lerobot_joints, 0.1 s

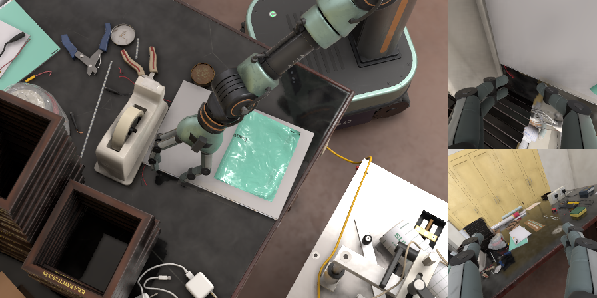R joints -20 22 96 132 -25 0, 511 -254 282, 90 43 -7, 36 -83 -41, 126, tips 0 -75 146, 12 74 147, -12 74 147. L joints 11 18 46 9 -19 -35, 550 462 37, 61 22 -76, -73 55 -42, 47, tips 0 33 145, 12 -31 146, -12 -31 147. Torso joints 904. Camera 559 935 1453, -8 -32 -94, -97 25 0
{"right_j1.pos": -19.6, "right_j2.pos": 21.6, "right_j3.pos": 96.2, "right_j4.pos": 132.0, "right_j5.pos": -24.9, "right_j6.pos": -0.3, "right_grip.pos": 100, "right_thumb_x.pos": 0.0, "right_thumb_y.pos": -74.9, "right_thumb_z.pos": 145.6, "right_index_x.pos": 11.5, "right_index_y.pos": 73.6, "right_index_z.pos": 146.7, "right_middle_x.pos": -11.5, "right_middle_y.pos": 73.6, "right_middle_z.pos": 146.7, "left_j1.pos": 11.2, "left_j2.pos": 17.9, "left_j3.pos": 46.1, "left_j4.pos": 9.3, "left_j5.pos": -19.5, "left_j6.pos": -34.6, "left_grip.pos": 37, "left_thumb_x.pos": 0.0, "left_thumb_y.pos": 32.9, "left_thumb_z.pos": 145.4, "left_index_x.pos": 11.5, "left_index_y.pos": -30.9, "left_index_z.pos": 146.3, "left_middle_x.pos": -11.5, "left_middle_y.pos": -31.3, "left_middle_z.pos": 146.6, "t1.pos": 904.5}

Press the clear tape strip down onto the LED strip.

{"right_j1.pos": -19.7, "right_j2.pos": 21.6, "right_j3.pos": 96.2, "right_j4.pos": 132.1, "right_j5.pos": -24.9, "right_j6.pos": -0.3, "right_grip.pos": 100, "right_thumb_x.pos": 0.0, "right_thumb_y.pos": -74.9, "right_thumb_z.pos": 145.6, "right_index_x.pos": 11.5, "right_index_y.pos": 73.6, "right_index_z.pos": 146.8, "right_middle_x.pos": -11.5, "right_middle_y.pos": 73.6, "right_middle_z.pos": 146.8, "left_j1.pos": 10.9, "left_j2.pos": 18.4, "left_j3.pos": 44.7, "left_j4.pos": 11.5, "left_j5.pos": -17.9, "left_j6.pos": -36.4, "left_grip.pos": 37, "left_thumb_x.pos": 0.0, "left_thumb_y.pos": 33.2, "left_thumb_z.pos": 145.0, "left_index_x.pos": 11.5, "left_index_y.pos": -31.3, "left_index_z.pos": 146.1, "left_middle_x.pos": -11.5, "left_middle_y.pos": -31.9, "left_middle_z.pos": 146.8, "t1.pos": 904.5}
